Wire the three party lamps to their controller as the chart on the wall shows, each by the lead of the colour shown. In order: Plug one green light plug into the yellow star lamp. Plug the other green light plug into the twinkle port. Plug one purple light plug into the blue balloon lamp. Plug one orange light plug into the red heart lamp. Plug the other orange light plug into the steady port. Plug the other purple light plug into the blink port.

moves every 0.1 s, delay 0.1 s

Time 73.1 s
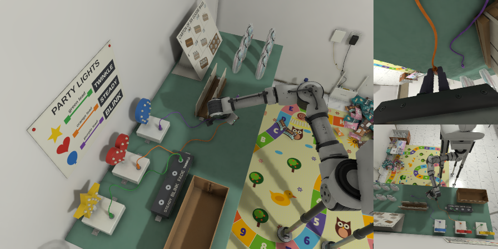C554 R561755453548579540436500576012e619682420

R460455482492493504500e481483493
R449468477489492505500e471494494
R444479475486490506500e467500494
R443487474484490507500
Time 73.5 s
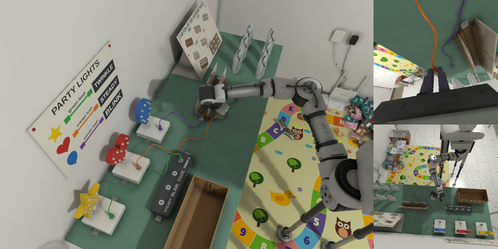C554 R544740445539586533428506570012e612678418

R442491474482490509500
R442493474481491510500
R442495473481492510500
R442496471481494510500e457513484
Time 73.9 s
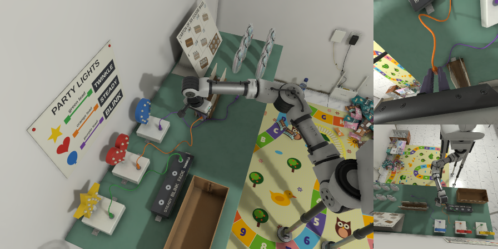C554 R516736432523597509417514554012e592684413

R443497470480495510500e456511479
R444497468480497511500
R446497465480498512500
R448498461480500512500
